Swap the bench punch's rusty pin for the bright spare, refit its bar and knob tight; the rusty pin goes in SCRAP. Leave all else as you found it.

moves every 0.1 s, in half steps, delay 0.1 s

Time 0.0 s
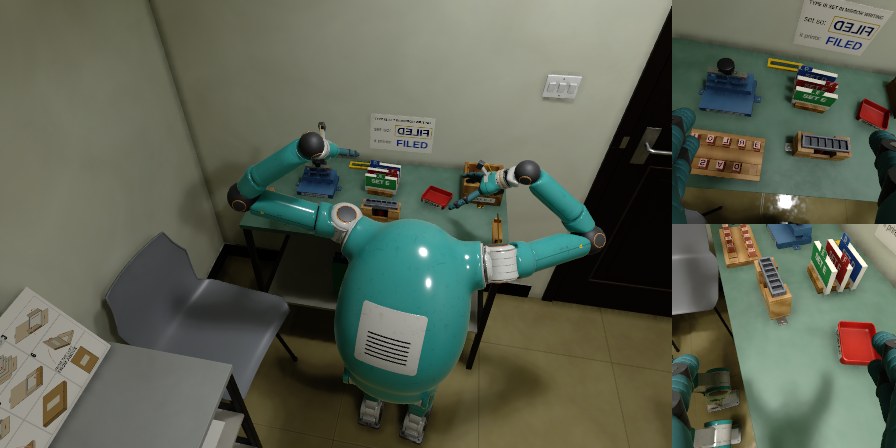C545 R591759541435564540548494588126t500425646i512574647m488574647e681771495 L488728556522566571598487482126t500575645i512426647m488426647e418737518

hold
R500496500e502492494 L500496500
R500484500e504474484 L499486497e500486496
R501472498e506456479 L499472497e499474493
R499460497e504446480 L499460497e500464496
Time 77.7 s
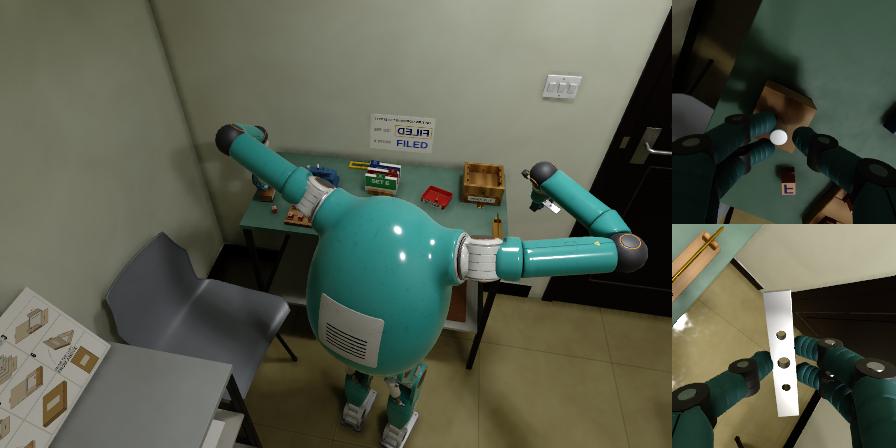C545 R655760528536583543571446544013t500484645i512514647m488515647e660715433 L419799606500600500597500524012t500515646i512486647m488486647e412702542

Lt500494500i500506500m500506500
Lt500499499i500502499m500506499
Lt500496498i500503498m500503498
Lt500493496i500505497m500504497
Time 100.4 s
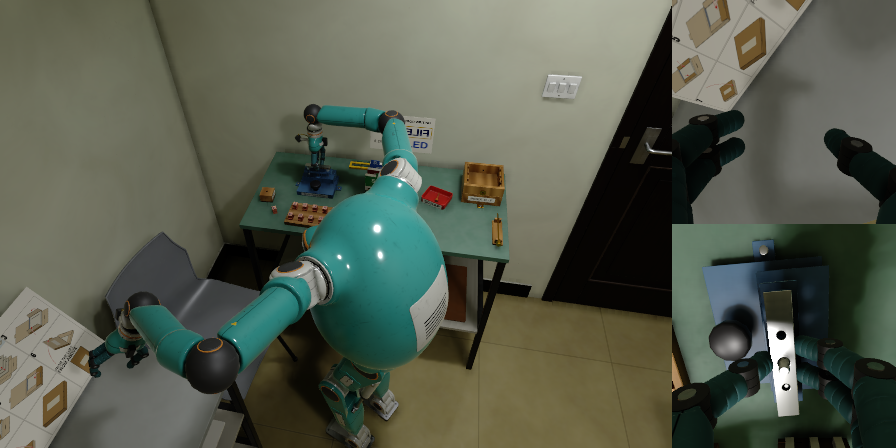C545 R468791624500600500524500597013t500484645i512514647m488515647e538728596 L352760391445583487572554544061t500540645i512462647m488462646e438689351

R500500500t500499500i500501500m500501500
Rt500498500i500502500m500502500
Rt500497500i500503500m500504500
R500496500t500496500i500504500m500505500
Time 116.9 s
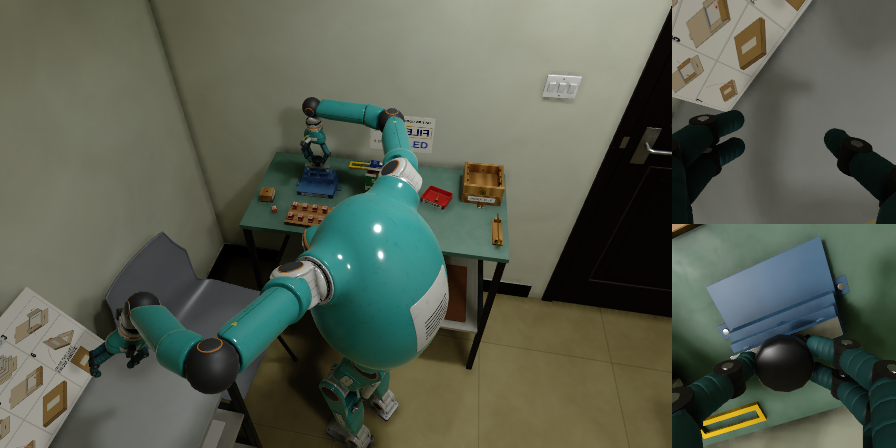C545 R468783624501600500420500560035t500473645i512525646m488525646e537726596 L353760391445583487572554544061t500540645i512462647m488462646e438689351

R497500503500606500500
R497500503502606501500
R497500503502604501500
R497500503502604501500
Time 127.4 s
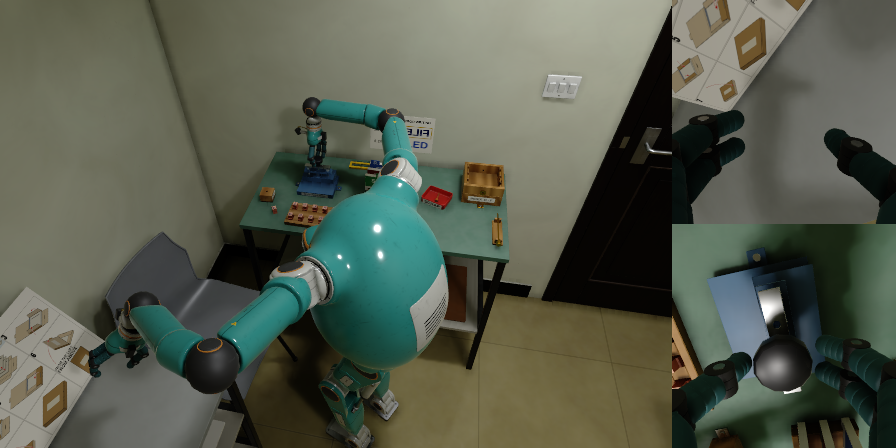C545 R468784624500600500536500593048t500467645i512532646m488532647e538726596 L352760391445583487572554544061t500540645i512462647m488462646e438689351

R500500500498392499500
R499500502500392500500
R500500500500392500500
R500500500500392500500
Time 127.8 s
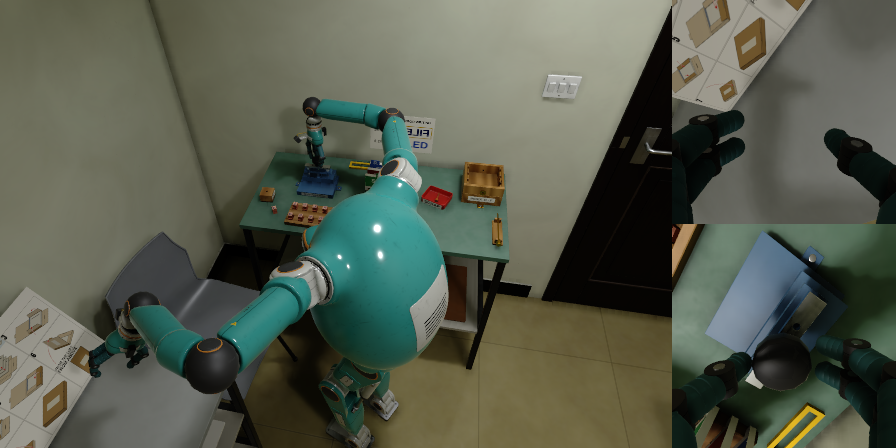C545 R468784624500600500456500590048t500467645i512532646m488532647e538726596 L352760391446583487572554544061t500540645i512462647m488462646e438689351

R500500500500392500500
R500500500500392500500e497494501
R500500500500392500500
R500500500500392500500
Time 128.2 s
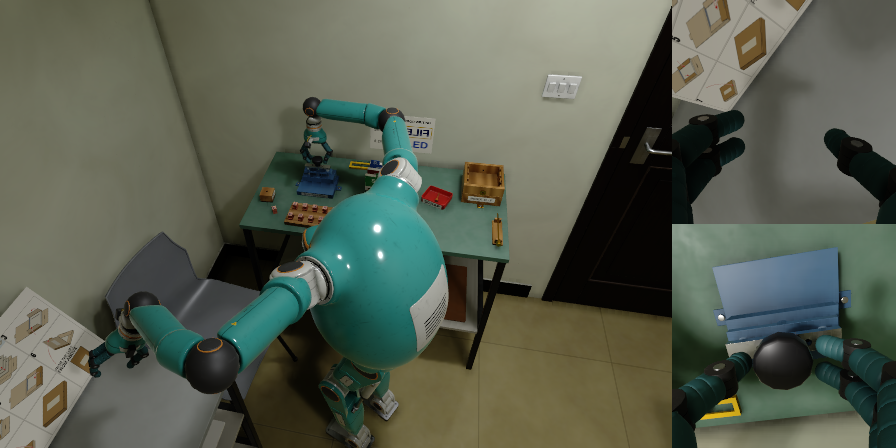C545 R468783625500600500402500520048t500467645i512532646m488532647e538726596 L352760391445583487572554544061t500540645i512462647m488462646e438689351

R500502500498392499500
R498500499499392497500
R500500500500392500500
R500500500500392500500e502494501
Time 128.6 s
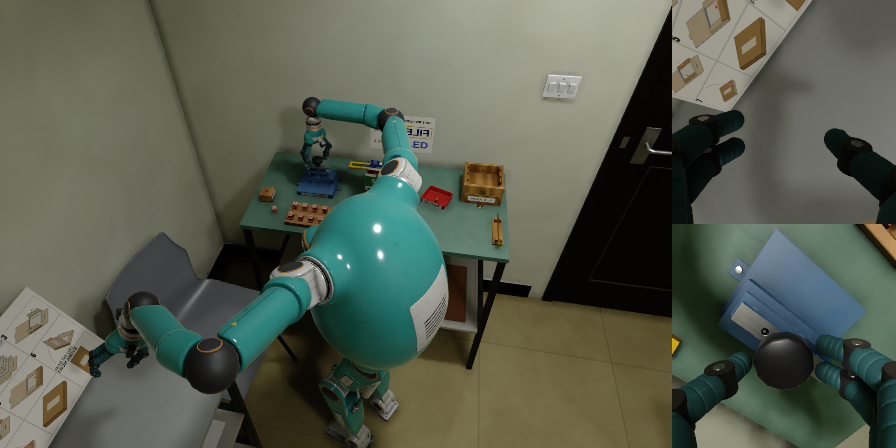C545 R468784624500600500418500442048t500467645i512532646m488532647e537726596 L352760391445583487572554544061t500540645i512462647m488462646e438689351

R502500501500392500500
R500500500500392500500
R500500500500392500500
R498500499500392500500
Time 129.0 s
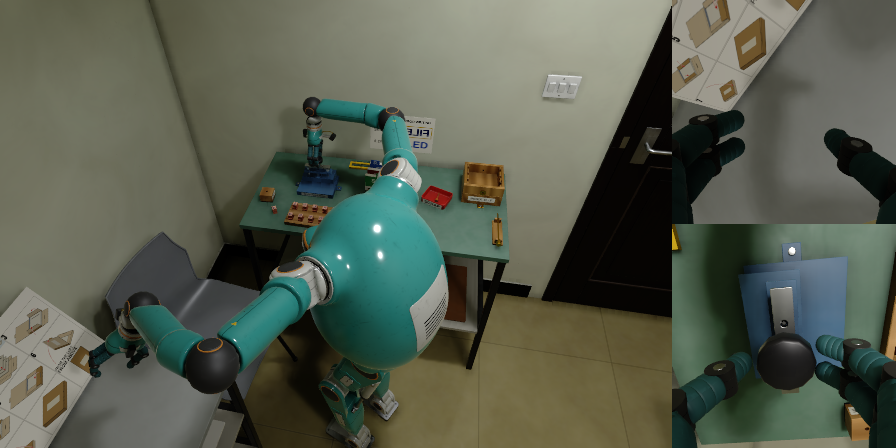C545 R468784625500600500486500401048t500467645i512532646m488532647e538725596 L352760391445583487572554544061t500540645i512462647m488462646e438689351

R498500499500392500500
R500500500500392500500e500494500
R500500500500392500500
R500500500500398500500
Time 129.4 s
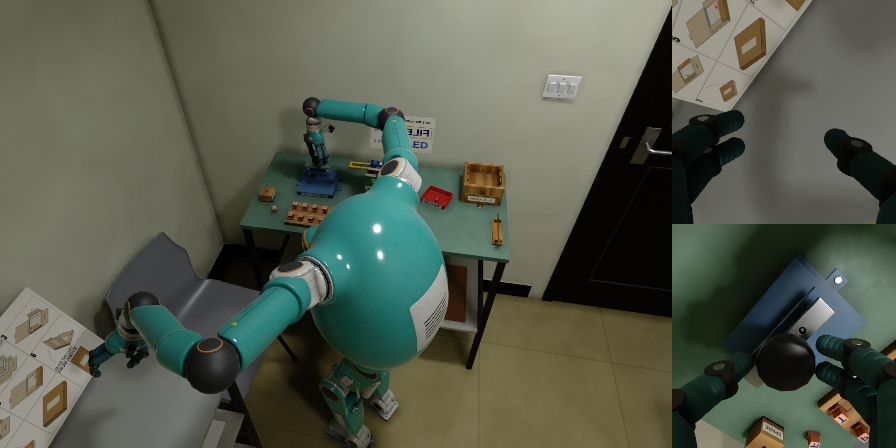C545 R468783624500600500563500422048t500467645i512532646m488532647e538725596 L352760391445583487572554544061t500540645i512462647m488462646e438689351

R501502498501436498500
R500500500500478500500
hold
hold
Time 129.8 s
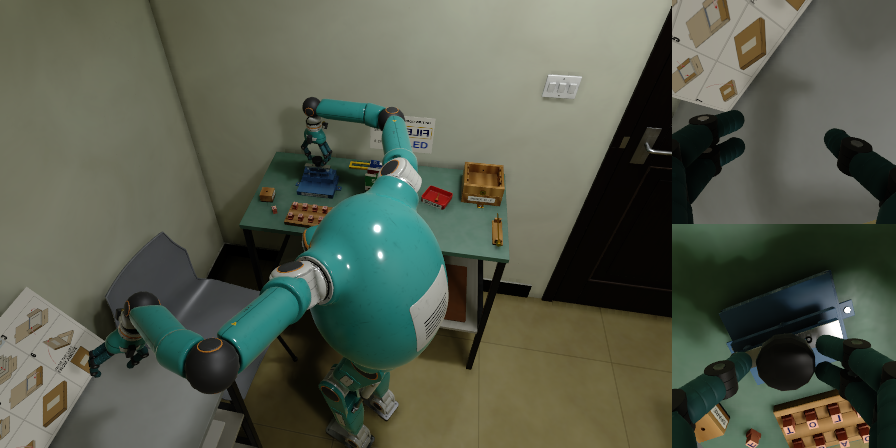C545 R468784624500600500587500452048t500467645i512532646m488532647e538725596 L352760391446583487572554544061t500540645i512462647m488462646e438689351

R502500501500502500500t500504500i500496500m500496500
R502500501500504500500m500495500
R501500498500506500500t500505500i500496500m500495500
R501500498500508500500t500504500i500496500m500495500
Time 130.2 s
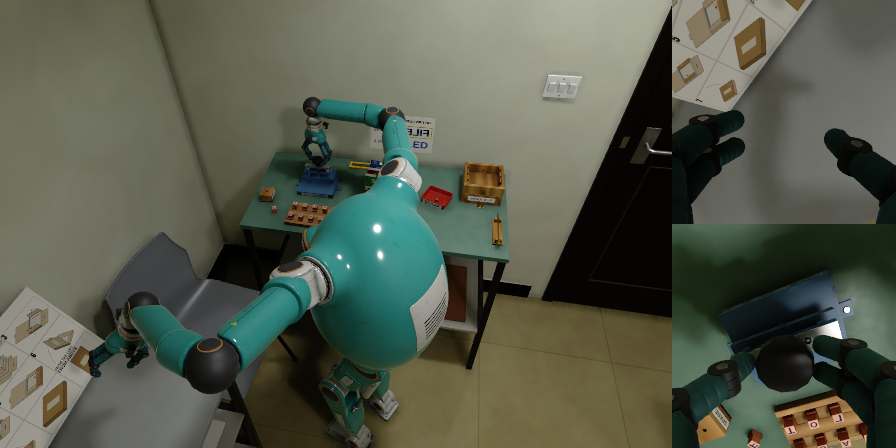C545 R468784624500600500586500450042t500470645i512529646m488528647e538725596 L352760391445583487572554544061t500540645i512462647m488462646e438689351

R500500500500514500500t500504500i500496500m500495500
R500500500500526500500t500499500i500496500m500499500
R500500500500558500500t500501500i500501500
R500502500500590500500t500510498i500494499m500492498
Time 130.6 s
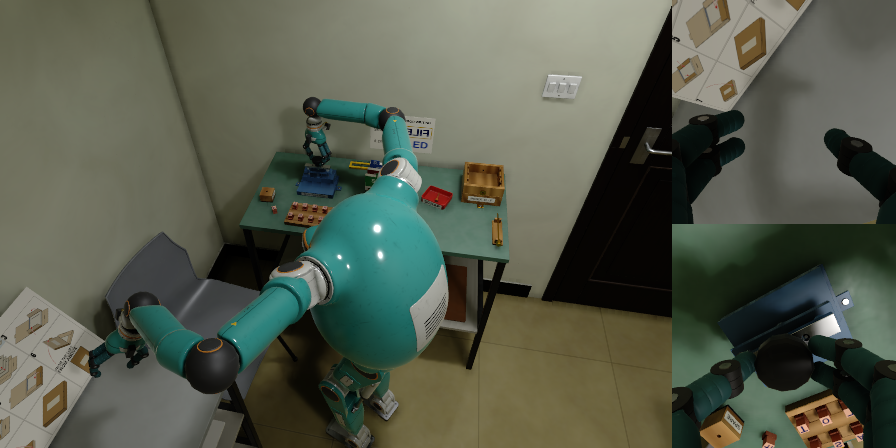C545 R468783624500600500577500436039t500471646i512526646m488527647e538725596 L352760391445583487572554544061t500540645i512462647m488462646e438689351

R499502502500604500500t500521493i500487496m500484495e498496499
R500500500500608500500t500528489i500480494m500478493
R500500500500608500500m500478493
R500500500500608500500t500520493i500484496m500482495
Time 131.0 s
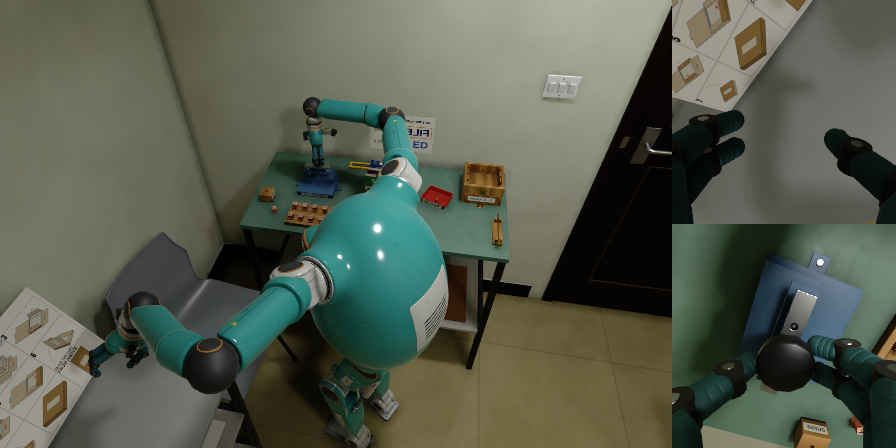C545 R468784624500600500519500402035t500474645i512525646m488526646e538725596 L352759391445583487572554544061t500540645i512462647m488462646e438689351

R498500499500608500500t500518494i500486496m500484495
R497500501500608500500
R497500501502608501500t500520494i500485496m500483495e500496500
R499500502502608501500t500522492i500483495m500481494
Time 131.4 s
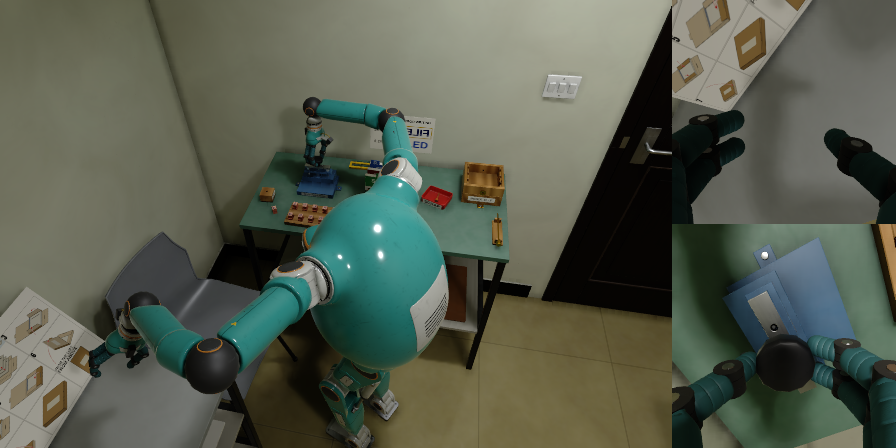C545 R468784624500600499442500418035t500474645i512525646m488526646e538726596 L352760391445583487572554544061t500540645i512462647m488462646e437689351

R499500502500608500500t500525490i500481494m500479493
R499500502500608500500t500526490i500480494m500478493
R498500504502608501500
R498500504502610501500e500496500
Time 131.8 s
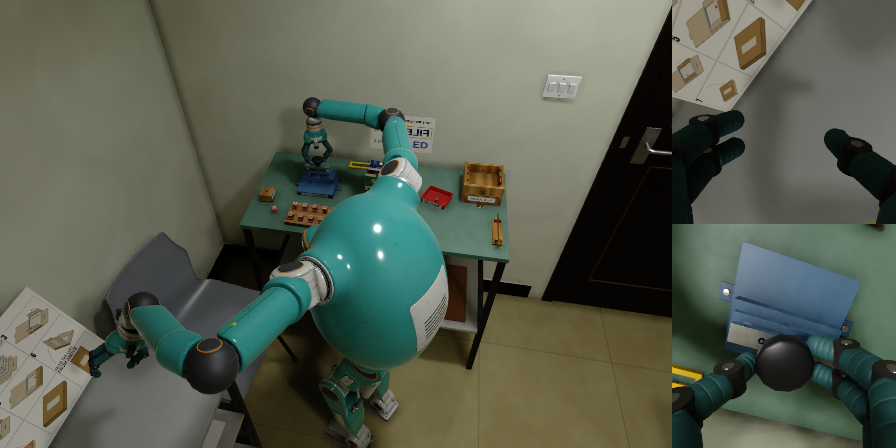C545 R468784624500600500400500496034t500473645i512525646m488525646e538726596 L352760391445583487572554544061t500540645i512462647m488462646e437689351

R498500504500610500500
R500500504500608500500
R500500504502608501500
R501500503502608501500
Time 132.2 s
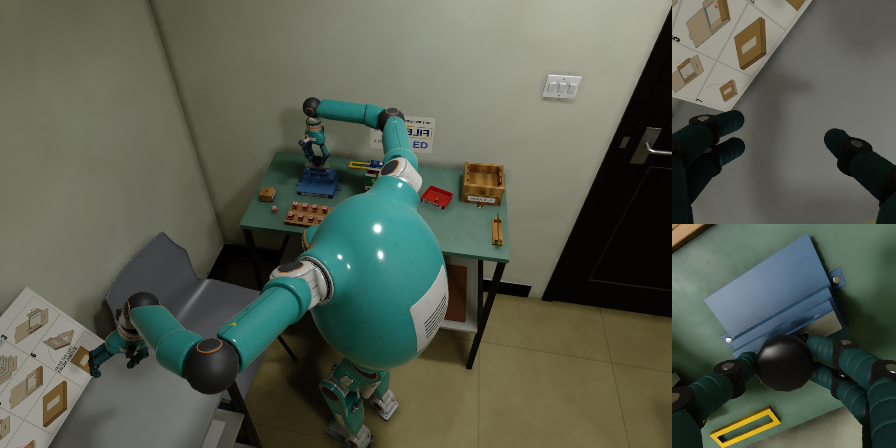C545 R468784624500600499429500570034t500473645i512524646m488525646e538726596 L352760391445583487572554544061t500540645i512462647m488462646e437689351

R501500503500608500500e500496500
R501502503500608500500
R501502503500608500500t500524491i500483494m500481494
R501500503500608500500t500525490i500482494m500480493
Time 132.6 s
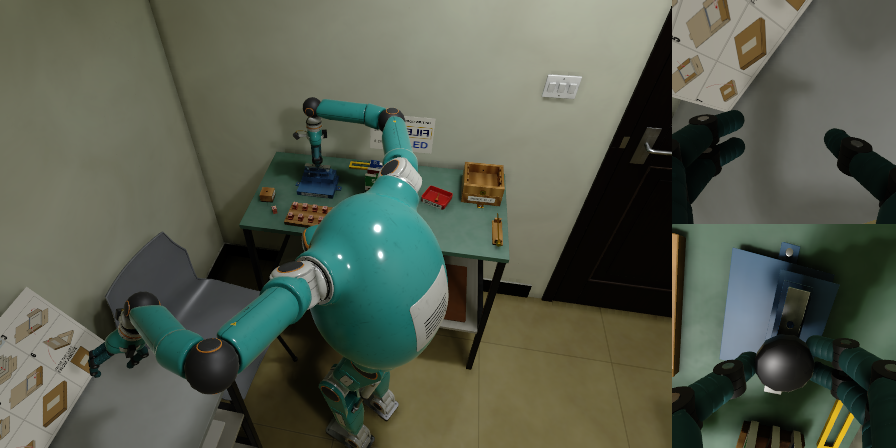C545 R468784624500600500502500600034t500473645i512524646m488525646e538726596 L352760391445583487572554544061t500540645i512462647m488462646e437689351

R501502503501608498500t500524491i500483494m500481494
R501502503501610498500t500519494i500487496m500485496
R502500501500610500500t500521492i500485495m500483494e502496501
R502502501502608501500t500524491i500483494m500480494
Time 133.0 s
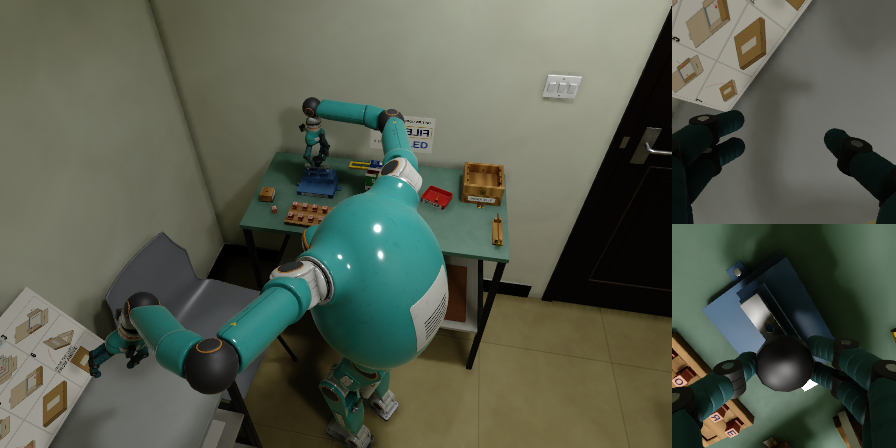C545 R468784624500600500575500567035t500473645i512525646m488525647e537727596 L352760391446583487572554544061t500540645i512462647m488462646e437689351

R502502501500608500500t500527489i500480493m500478492
R502500501500600500500m500478493
R502500501500562500500
R502500501500522500500t500524491i500483494m500481494
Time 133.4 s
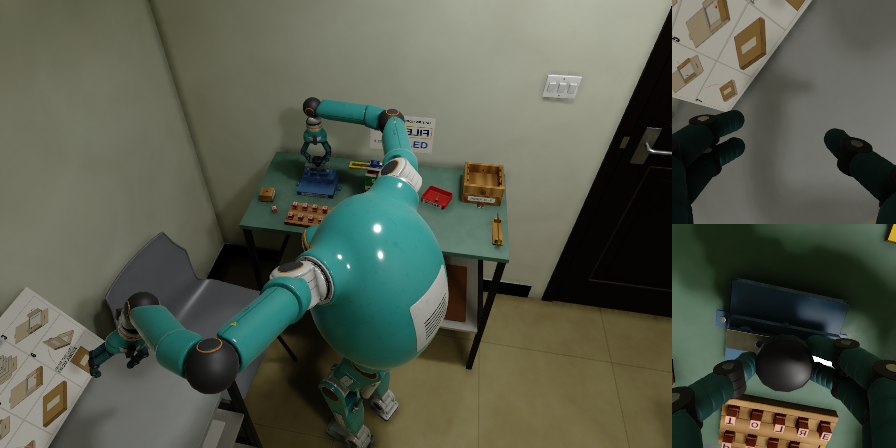C545 R468784624500600500600500499034t500473645i512524646m488525647e538727596 L352760391446583487572554544061t500540645i512462647m488462646e437689351

Rt500519494i500487496m500485496
Rt500521492i500485495m500483494
Rt500517494i500488496m500486496
R500502500500498500500t500506499i500496499m500495499
R500500500500494500500t500499500i500501500m500501500
R500500500500484500500t500498500i500502500m500502500
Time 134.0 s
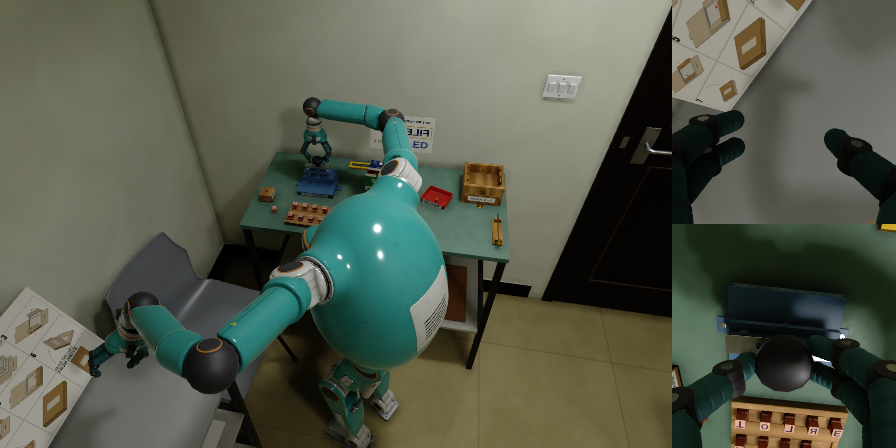C545 R468784624500600500600500495035t500473645i512525646m488525647e538727596 L352760391445583487572554544061t500540645i512462647m488462646e437689351

R500502500500470500500t500497500i500503500m500503500
R500502500500440500500t500497500i500504500m500504500
R500500500500410500500t500496500i500505500m500505500e500492500
R500498500500396500500
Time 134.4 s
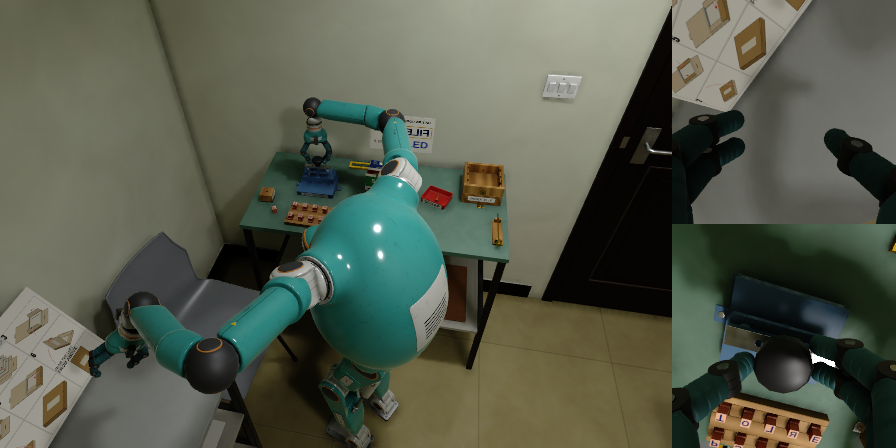C545 R468784624500600500598500521042t500469645i512528646m488528647e538727596 L352760391446583487572554544061t500540645i512462647m488462646e437689351

R500498500500392500500t500499500
R500502500500392500500
R500500500500392500500
R500500500500392500500
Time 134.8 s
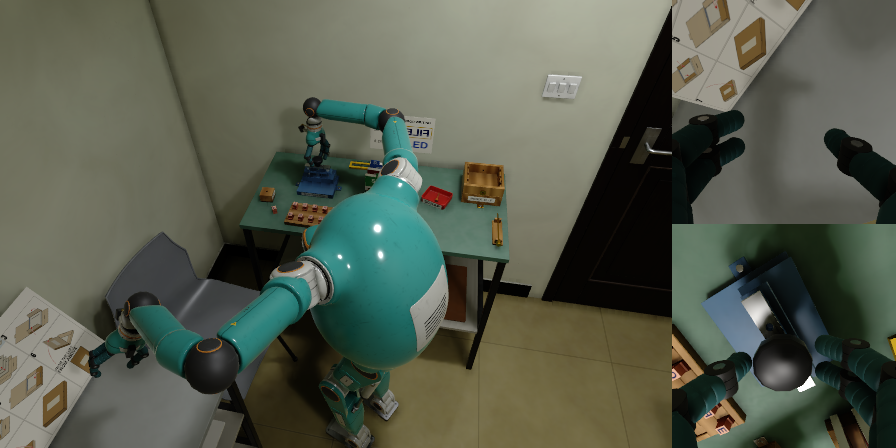C545 R468784624500600500554500584048t500467645i512531646m488532647e538726596 L352760391446583487572554544061t500540645i512462647m488462646e437689351

R500500500500392500500
R500500500500392500500e499494502
R500500500500392500500
R500500500500392500500
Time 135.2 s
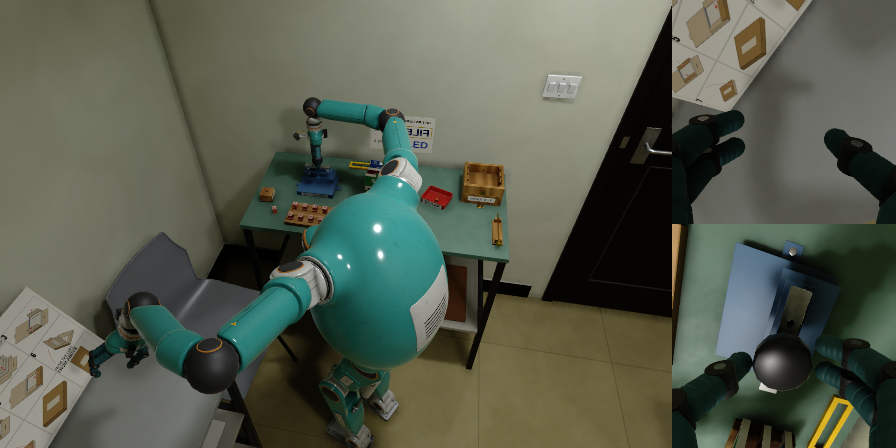C545 R468784624500600500475500597048t500467645i512531646m488532647e538726596 L352760391446583487572554544061t500540645i512462647m488462646e438689351

R498498499500392500500
R498500499500392500500
R500502500500392500500
R500502500501392498500e498494499
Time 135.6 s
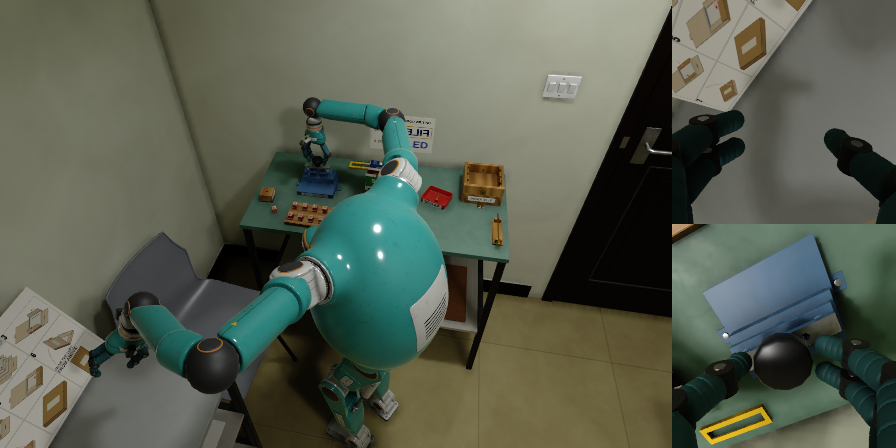C545 R468784624500600500412500548048t500467645i512531646m488532647e538726596 L352760391445583487572554544061t500540645i512462647m488462646e438689351

R500500500501392498500
R500498500500392500500
R500502500498392499500
R500500500498392499500
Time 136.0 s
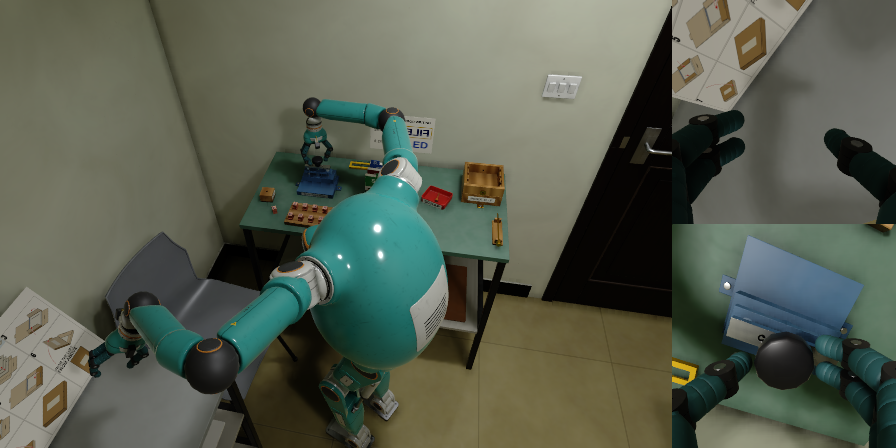C545 R468784624500600500405500469048t500467645i512531646m488532647e538725596 L352760391446583487572554544061t500540645i512462647m488462646e437689351

R500498500500392500500
R500500500500392500500
R500500500500392500500e500494500
R500500500500394500500
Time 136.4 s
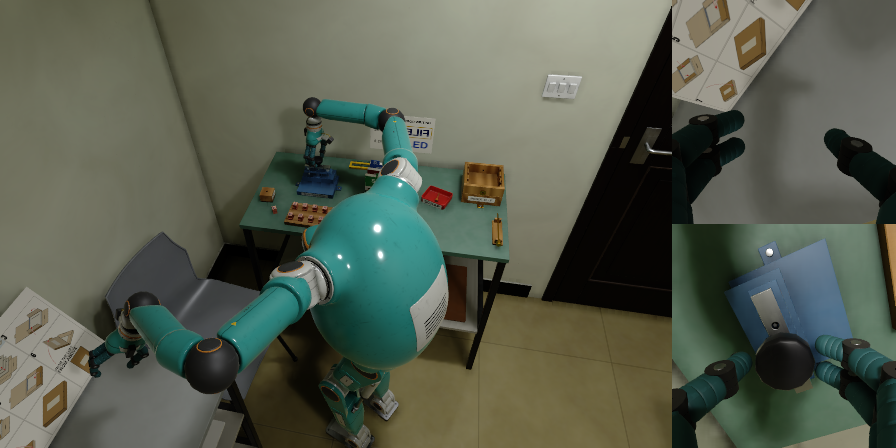C545 R468784624500600500457500410048t500467645i512531646m488532647e538726596 L352760391446583487572554544061t500540645i512462647m488462646e437689351

R500498500500394500500
R500502500500392500500
R500500500500392500500
R500500500500392500500
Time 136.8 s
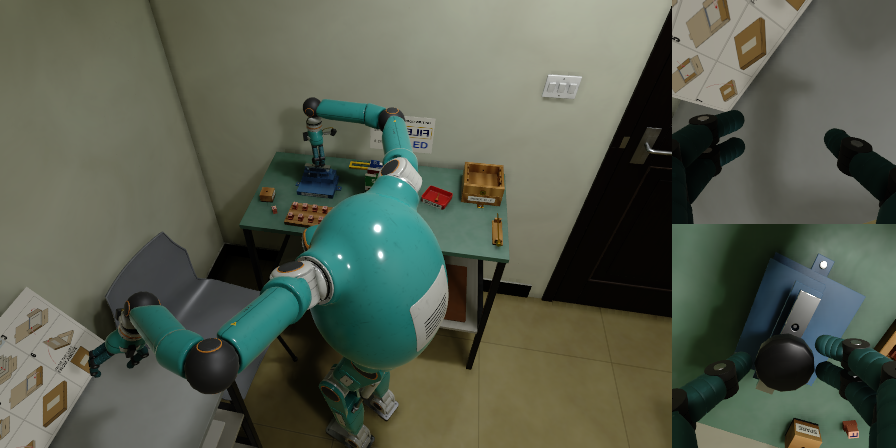C545 R468784624500600500536500407048t500467645i512531646m488532647e538725596 L352760391445583487572554544061t500540645i512462647m488462646e437689351

R500500500500398500500e500494500
R500500500500436500500
hold
hold
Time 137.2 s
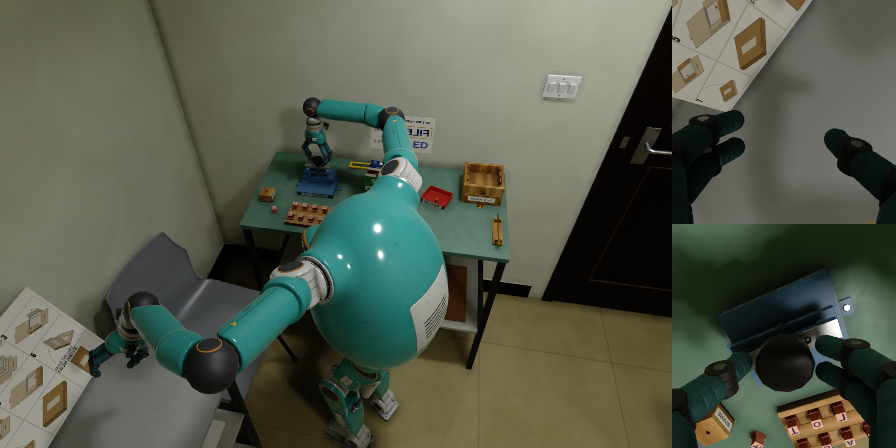C545 R468784624500600500586500450048t500467645i512531646m488532647e538725596 L352760391445583487572554544061t500540645i512462647m488462646e437689351

hold
R500500500500502500500t500504500i500496500m500496500
R500500500500504500500t500505500m500495500
R500500500500506500500t500505500i500496500m500495500
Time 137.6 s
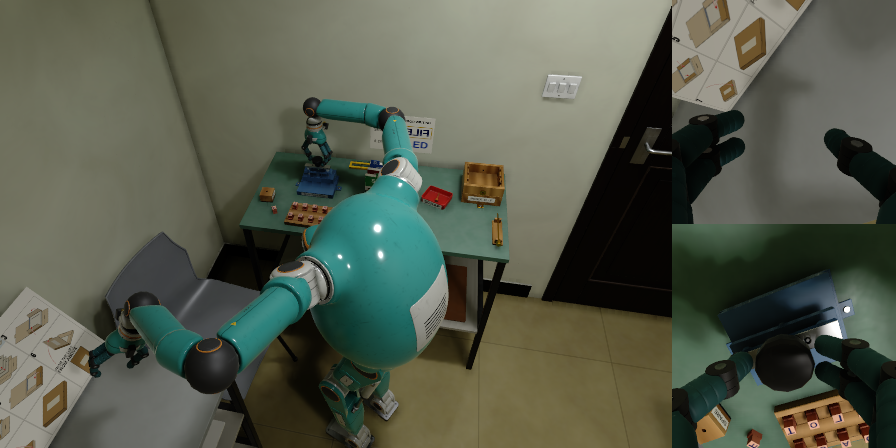C545 R468784624500600500587500450045t500469645i512530646m488531647e538725596 L352760391446583487572554544061t500540645i512462647m488462646e437689351

R500500500500508500500t500505500i500496500m500495500
R500502500500514500500t500499500i500496500m500495500
R500502500500526500500t500499500i500496500m500499500
R500500500500558500500t500506499m500496499
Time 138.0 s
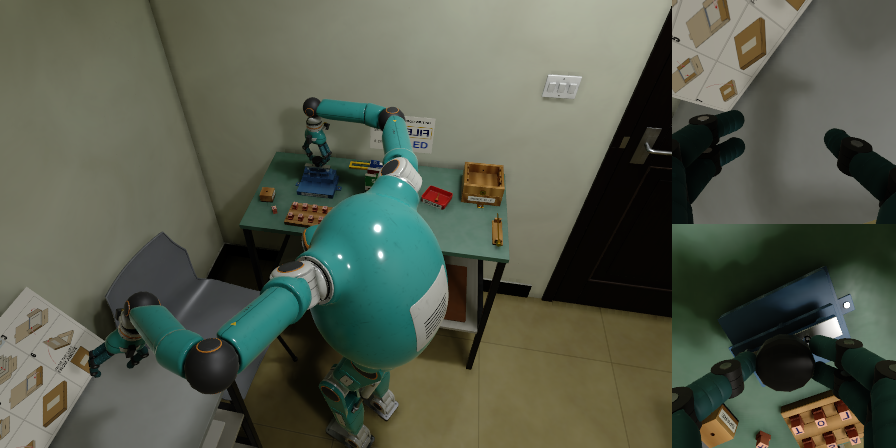C545 R468784624500600500583500444039t500471646i512527646m488527647e538725596 L352760391445583487572554544061t500540645i512462647m488462646e437689351

R500500500500590500500t500518495i500491498m500488497
R498500499500604500500t500527490i500484495m500480494
R498500499500608500500t500521493i500487496m500484495
R498500499500608500500i500487496m500484495e499496502
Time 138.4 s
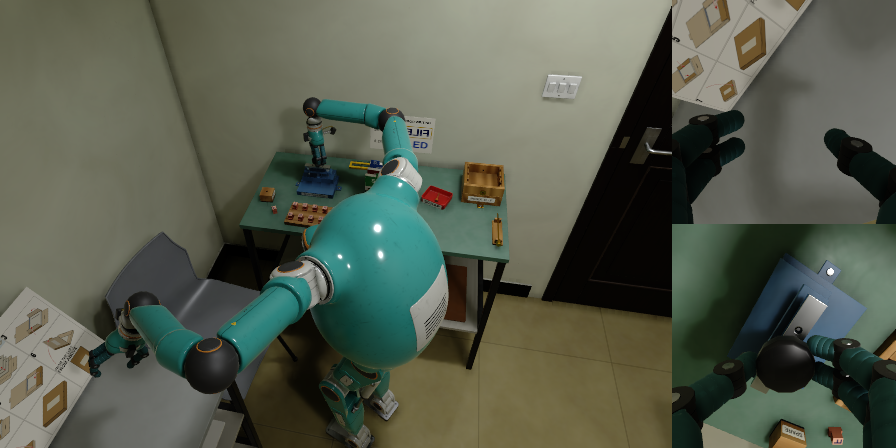C545 R468784624500600500529500404035t500474645i512525646m488526647e538726596 L352760392446583487572554544061t500540645i512462647m488462646e437689351

R498500499500608500500t500522492i500485495m500482494
R498500499502608501500t500525490i500483494m500480493
R497500501502608501500t500526490i500482494m500479493
R497500501502608501500
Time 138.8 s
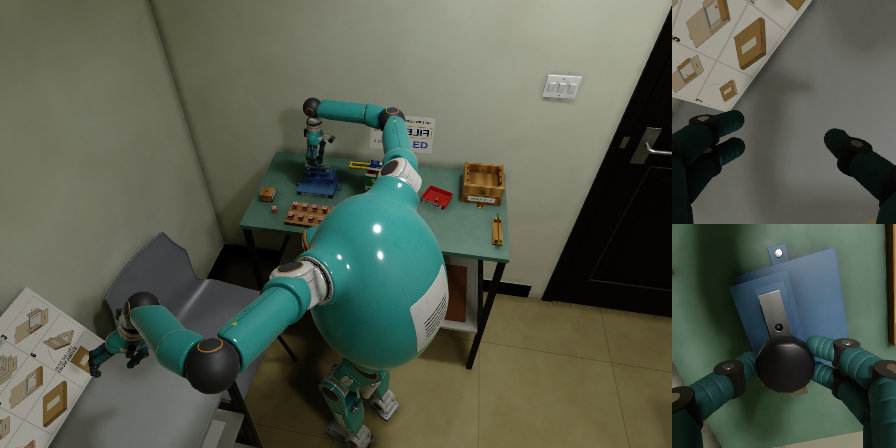C545 R469784624500600500450500413034t500474645i512525646m488526647e538725596 L352760391445583487572554544061t500540645i512462647m488462646e438689351

R497500503502608501500e498496499
R497500503500608500500
R498500504499608502500
R498500504502608501500
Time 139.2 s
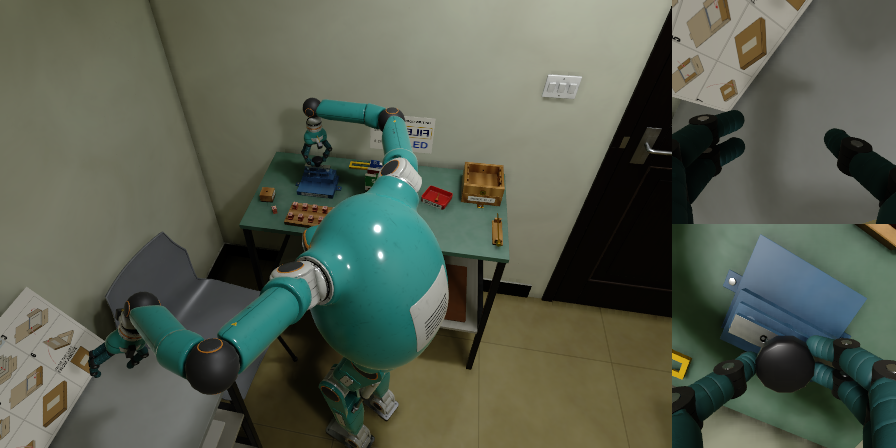C545 R468784624501600499403500477034t500474645i512524646m488526646e538725596 L352760391445583487572554544061t500540645i512462647m488462646e438689351

R498500504502608501500
R498500504502608501500
R500500504502608501500e500496500
R500500504500608500500
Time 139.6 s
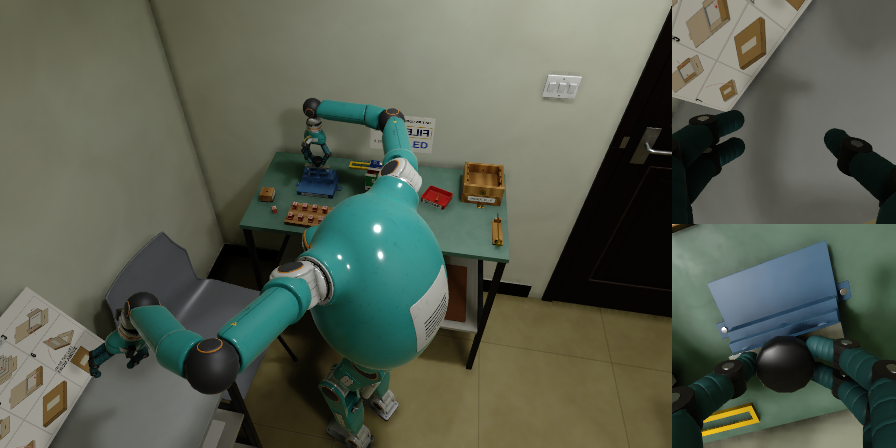C545 R468784624500600500416500555034t500474645i512524646m488526647e538726596 L352760391445583487572554544061t500540645i512462647m488462646e438689351

R500500504500610500500
R502500505502610501500
R502500505502608501500
R502500505500608500500e500496500
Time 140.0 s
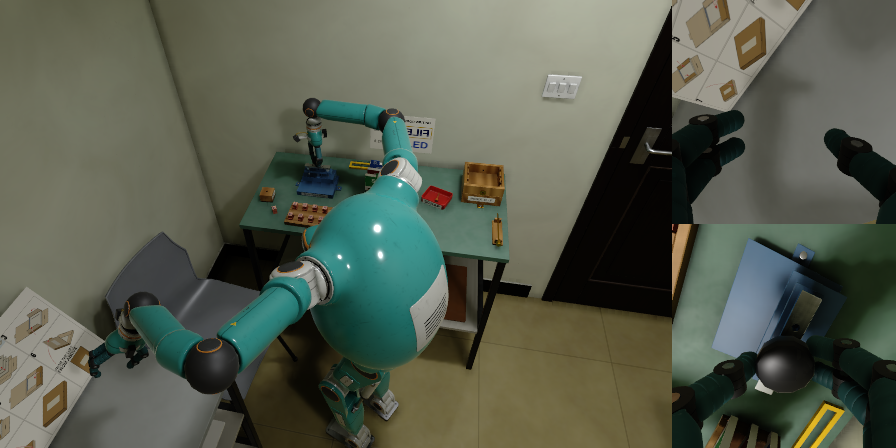C545 R468784624499600500482500598034t500474645i512524646m488526647e538726596 L352760391446583487572554544061t500540645i512462647m488462646e437689351

R503500503501608498500
R503500503501608498500
R503500503500608500500
R504500502502610501500
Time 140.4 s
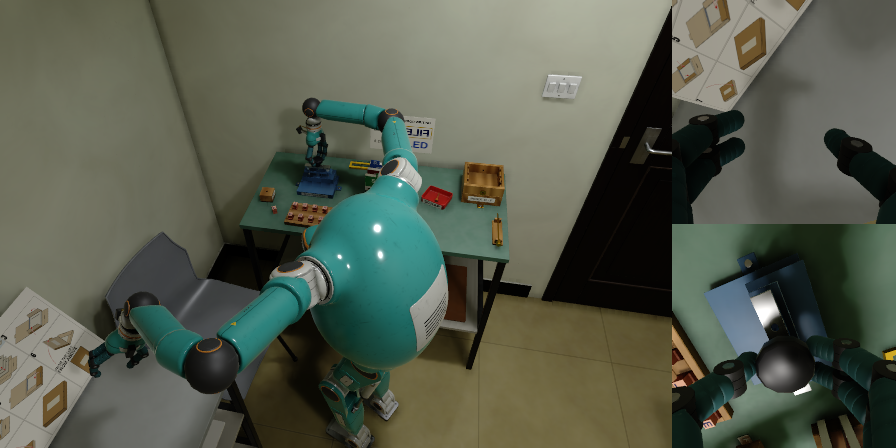C545 R468784624500600500559500581034t500474645i512524646m488526647e537726596 L352760391446583487572554544061t500540645i512462647m488462646e437689351

R504500502502610501500e502496501
R504500502500608500500
R502500501500600500500
R503500499500562500500
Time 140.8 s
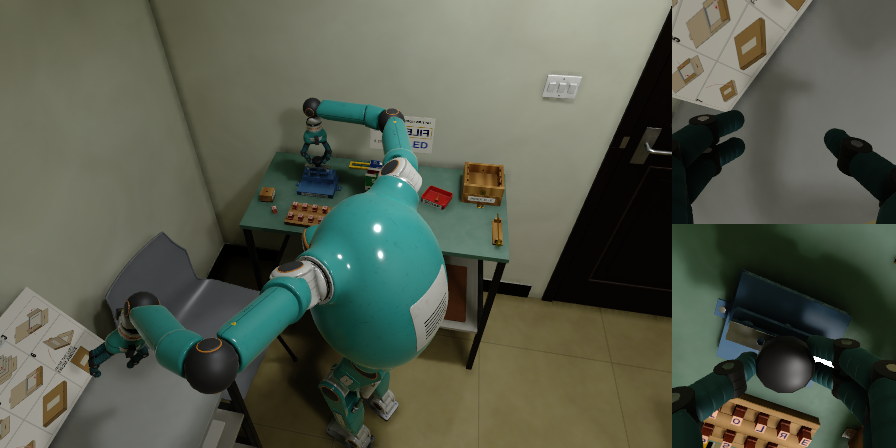C545 R468784624500600500599500513034t500474645i512524646m488526647e538726596 L352760391446583487572554544061t500540645i512462647m488462646e437689351

R503500499500522500500
hold
hold
Rt500520493i500487496m500484495
R503500499500494500500t500507498i500495499m500495499
